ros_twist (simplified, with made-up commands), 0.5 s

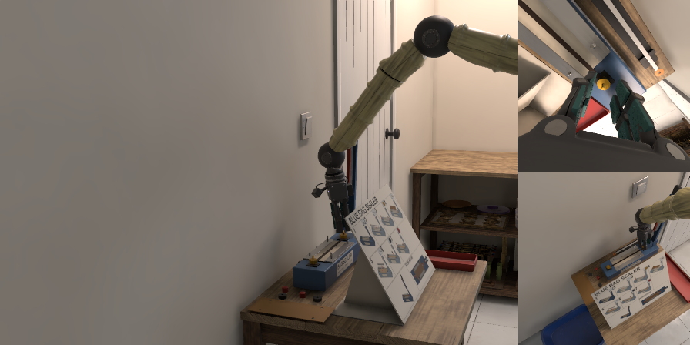R 628 -781 117, -14 4 -99, -23 -97 0, 36. Base. Camera 1432 1054 691, -27 -94 -19, -96 28 -3

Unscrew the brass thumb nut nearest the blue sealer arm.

twist: {linear: {x: -0.001, y: 0.000, z: -0.045}, angular: {x: 0.00, y: 0.00, z: 0.00}}
gripper: {position: 0.036}
cmd_vel: {linear: {x: 0.000, y: 0.000}, angular: {z: 0.000}}
